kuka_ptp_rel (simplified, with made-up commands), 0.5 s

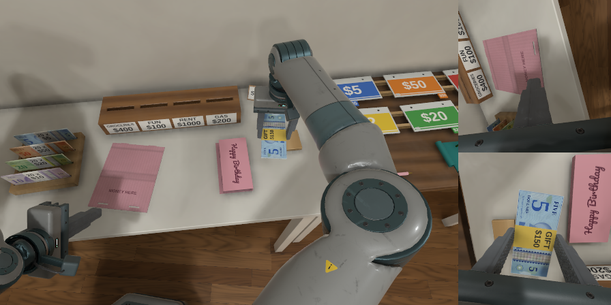R joints 102 39 -113 64 105 -80 17, 744 -399 878, 1 -1 -100, -7 100 -1, 69. L joints 100 7 -106 142 59 -100 48, 448 16 882, 59 2 -81, -81 -3 -59, 0. Torso joints 614. Base. Camera 320 -347 1487, 49 9 -87, 15 -99 -2

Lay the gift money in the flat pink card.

R: PTP_REL {A1 3.18, A2 -1.14, A3 -2.00, A4 15.71, A5 -0.61, A6 3.42, A7 35.98}
R: GRIP(64.2)
L: GRIP(0.5)
